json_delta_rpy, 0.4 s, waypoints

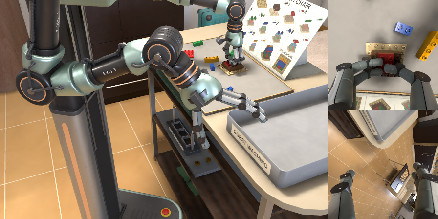R 416 -244 242, 64 0 -77, 77 9 63, 126, tips 0 -75 146, 12 74 147, -12 74 147. L 366 446 40, 1 1 -100, -62 79 0, 1, tips 0 10 125, 12 -8 127, -12 -8 127. Base. Camera 434 -827 712, -23 78 -59, 97 26 -3

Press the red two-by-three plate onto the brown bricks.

{"right": {"position": {"x": 3.1, "y": 4.1, "z": 0.7}, "rotation": {"roll": -0.1, "pitch": 0.1, "yaw": 0.0}, "index": {"index_x": 0.0, "index_y": -0.1, "index_z": 0.0}, "middle": {"middle_x": 0.0, "middle_y": -0.1, "middle_z": 0.0}}, "left": {"position": {"x": -2.6, "y": 3.4, "z": 12.5}, "rotation": {"roll": -0.4, "pitch": 0.6, "yaw": 0.2}, "grip": 0.06, "thumb": {"thumb_x": 0.0, "thumb_y": 3.7, "thumb_z": 3.7}, "index": {"index_x": 0.0, "index_y": -3.8, "index_z": 3.6}, "middle": {"middle_x": 0.0, "middle_y": -3.7, "middle_z": 3.6}}, "base": {"forward": 0.0, "left": 0.1, "turn_left": 0.0}}
